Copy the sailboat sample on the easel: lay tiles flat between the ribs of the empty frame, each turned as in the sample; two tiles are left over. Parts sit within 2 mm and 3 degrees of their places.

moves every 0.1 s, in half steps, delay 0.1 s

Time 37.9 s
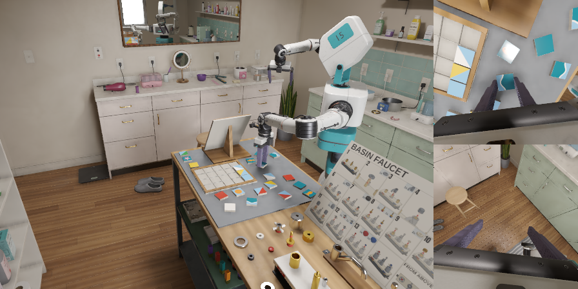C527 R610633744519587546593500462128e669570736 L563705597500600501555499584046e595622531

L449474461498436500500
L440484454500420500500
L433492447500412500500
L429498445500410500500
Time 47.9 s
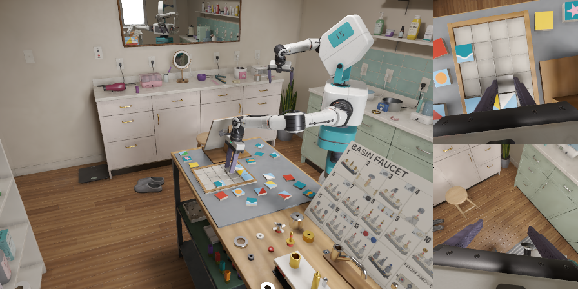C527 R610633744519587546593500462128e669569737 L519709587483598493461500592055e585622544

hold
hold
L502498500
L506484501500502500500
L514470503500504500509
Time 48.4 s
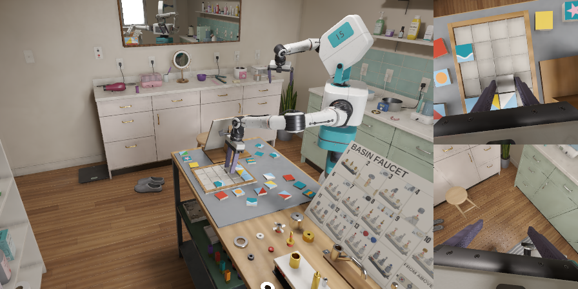C527 R610633744519587546593500462128e669569737 L520707587483598493462500592055e586621543

L535468511500510500500
L560472520498516498500
L582480530500522498500
L595488541500528500500e525494468
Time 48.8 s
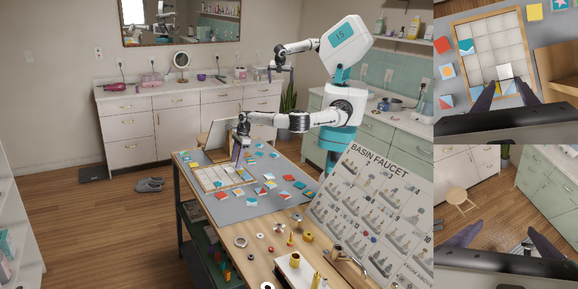C527 R610633744519587546593500462128e669569737 L532701591483598495473500596064e590620537

L601494554500534500500e516490483
L602498566500538498500
L595502577500540498500
L586502589498540498500
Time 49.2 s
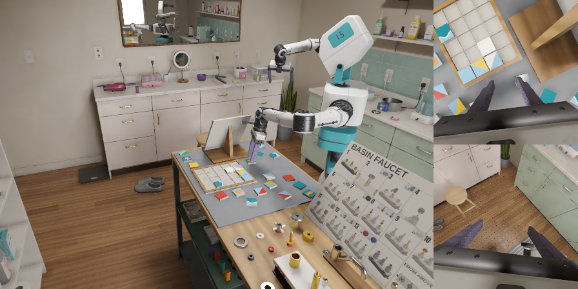C527 R610633744519587546593500462128e669569736 L554700605481598500501500600064e591618536

L573502599498540496500
L560502608500540496500e454480578
L545500617502540498500e455480592
L531500619502538498500e458488600
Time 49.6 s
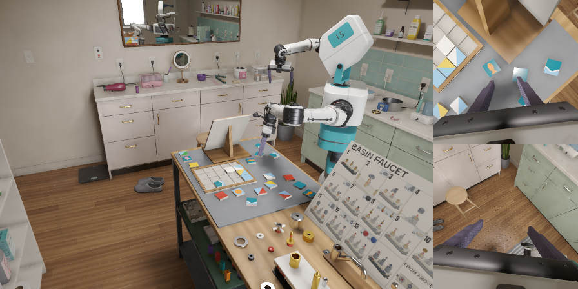C527 R610633744519587546593500462128e669569736 L567700629483598505531501595064e581614553

L517504618500536498500e464498605
L507508613502534500500e474502602
L501512599502528500500e484508587
L494514580502520500500e490514567
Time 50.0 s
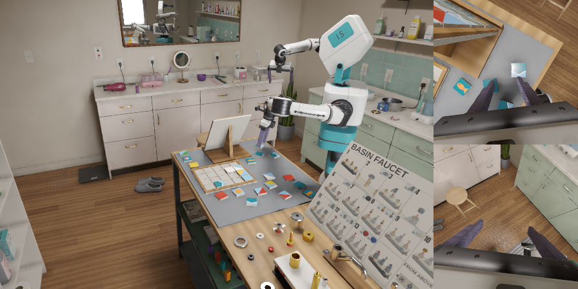C527 R610633744519587546593500462128e669569736 L570702654485599508554501584064e575615576

L493514556502514500500e494514546
L495512534502508500500e497508528
L496506516502504500500
hold
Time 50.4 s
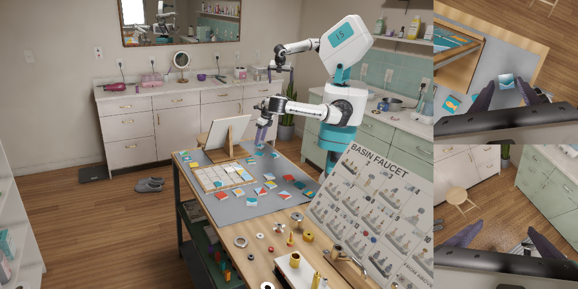C527 R610633744519587546593500462128e669569736 L569705662486599510560500580064e574617584

hold
hold
L498514500
L498528500500502500500
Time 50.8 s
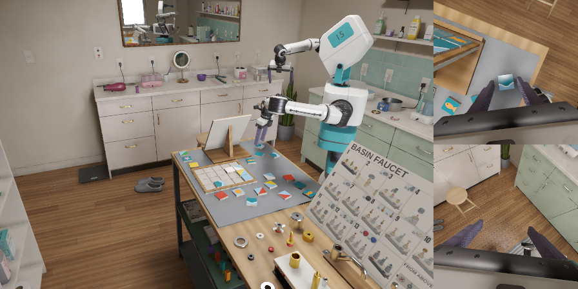C527 R610633744519587546593500462128e669569736 L569706662486598511560500580064e574617583

L500528500
L500520500
L500512500
hold
